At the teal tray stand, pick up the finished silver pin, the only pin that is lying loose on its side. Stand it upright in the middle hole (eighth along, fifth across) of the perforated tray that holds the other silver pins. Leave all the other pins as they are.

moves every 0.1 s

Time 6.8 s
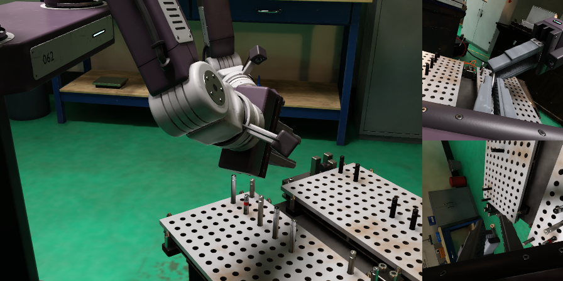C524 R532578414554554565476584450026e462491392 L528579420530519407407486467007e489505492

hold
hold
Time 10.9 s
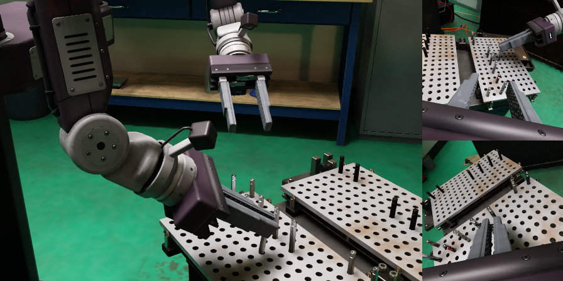C524 R521592385576559526518519404007e454492382 L518577436512550414401500487050e487484502

R499502502495500498500
R498503504492500497500
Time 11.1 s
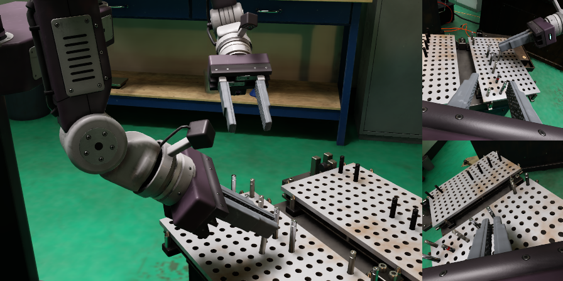C524 R521593385577559524518515403007e454492383 L517577436512550414401500487050e487484502

R498503506490500496500
R498504506490500495500
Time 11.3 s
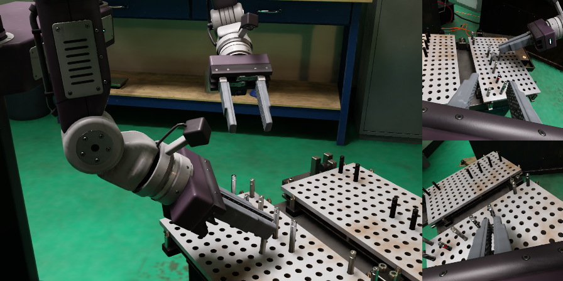C524 R521594386579558520518508402007e455492384 L518577436511550414401500487050e487484502

R498507505493500497500
R498509503496500498500
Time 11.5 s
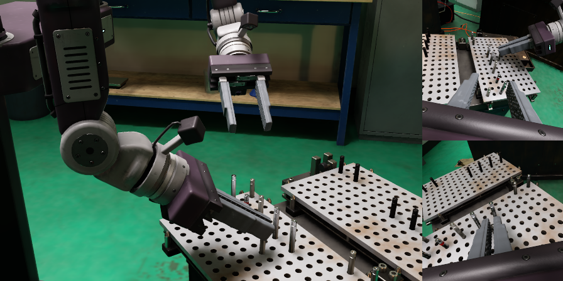C524 R520595387580557516518501402007e457494384 L518577436512550414401500487050e487484502

hold
R499501501
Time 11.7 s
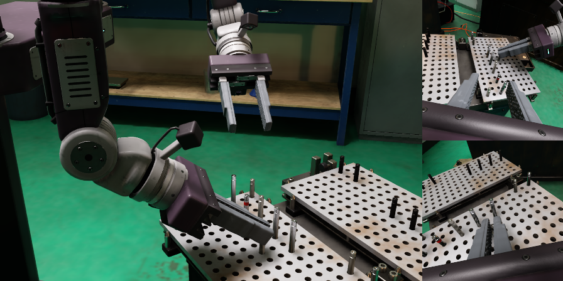C524 R520597387581557515519500402007e457496384 L518577436512550414401500487050e487484502

hold
hold
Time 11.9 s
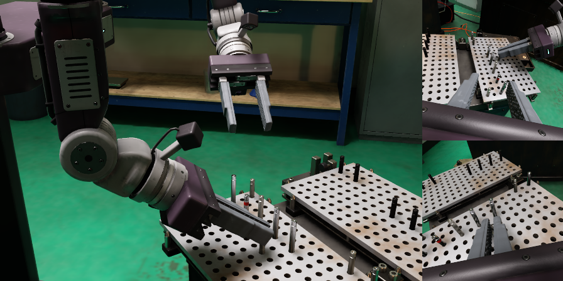C524 R520597387581557515519500402007e457496384 L518577436512550414401500487050e487484502

R499499501500500500519
hold
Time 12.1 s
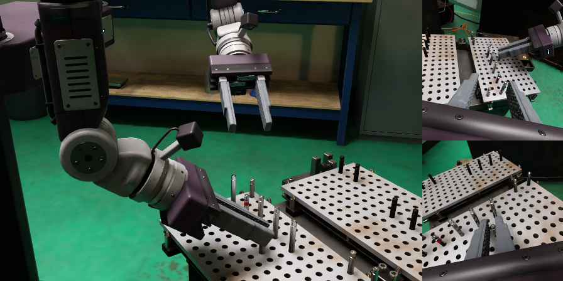C524 R520597387581557515519500402026e457496384 L518577436512550414401500487050e487484502

hold
hold
R499496501
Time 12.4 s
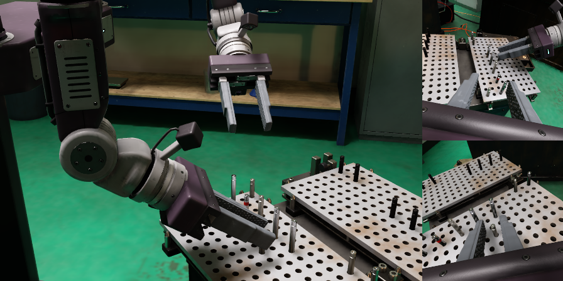C524 R520597387581557515519500402026e457496384 L518577436511550414401500487050e487484502

R497490501
R492481500
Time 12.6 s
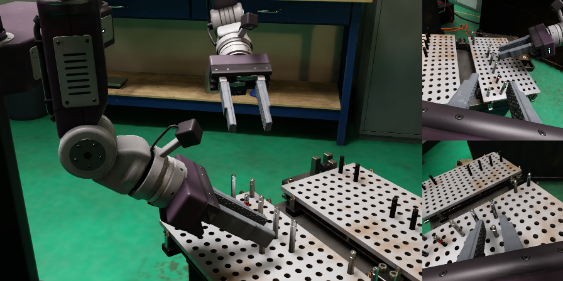C524 R520596387581557515519500402026e457494384 L518577436511550414401500487050e487484502

R484472498
R478468497
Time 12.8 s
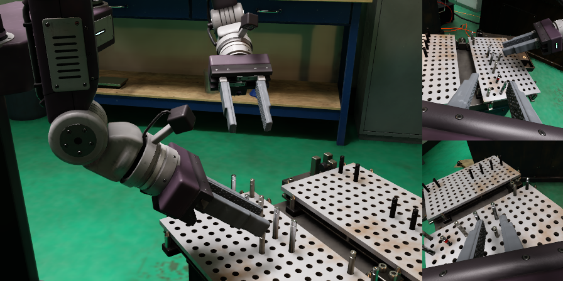C524 R517590387581557515518500402026e454488384 L518577436511550414401500487050e487484502

R474468496
R475474496
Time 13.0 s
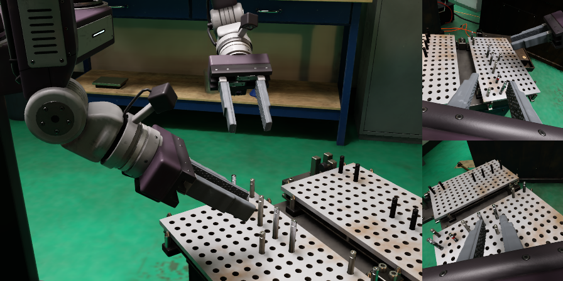C524 R511583386581557515518500402026e449482383 L518577436511550414401500487050e487484502

R481482497
R489490499
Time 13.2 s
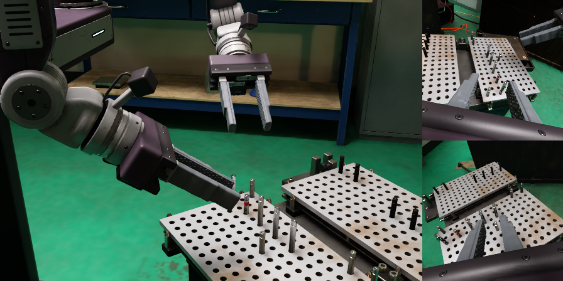C524 R507579385581557515518500402026e445478382 L517577436511550414401500487050e487484502

hold
hold
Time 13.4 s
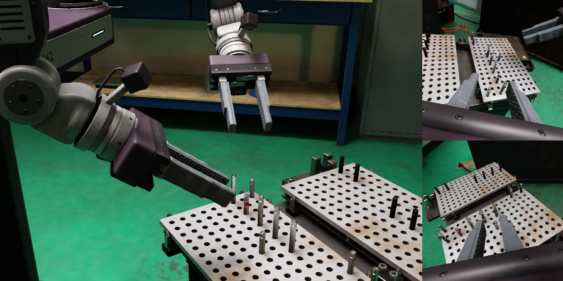C524 R506579385581557515518500402026e444477382 L518577436511550414401500487050e487484502

hold
hold
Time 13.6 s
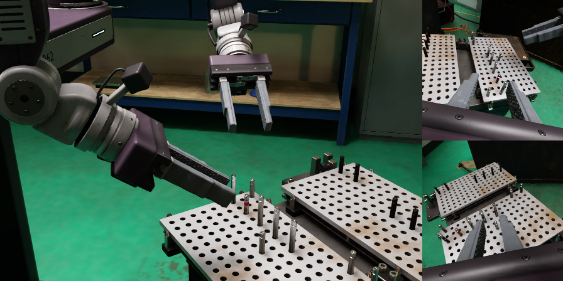C524 R506579385581557515519500402026e444477382 L518577436511550414401500487050e487484502

hold
hold
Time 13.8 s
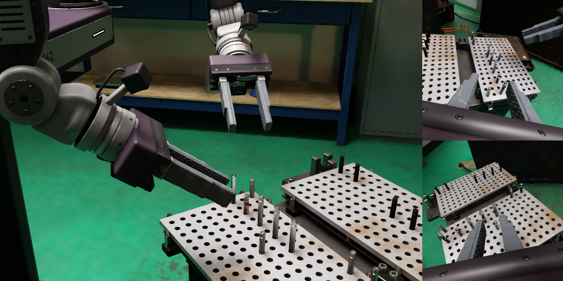C524 R506579385581557515519500402026e444477382 L518577436511550414401500487050e487484502

hold
hold
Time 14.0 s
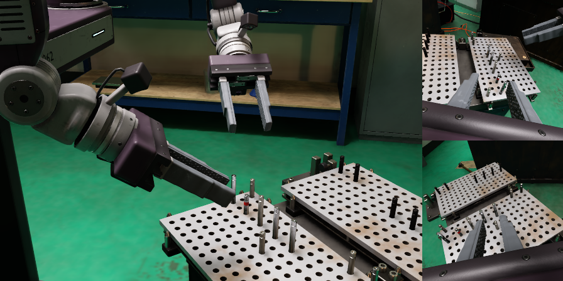C524 R506579385581557515519500402026e444477382 L518577436511550414401500487050e487484502

hold
hold
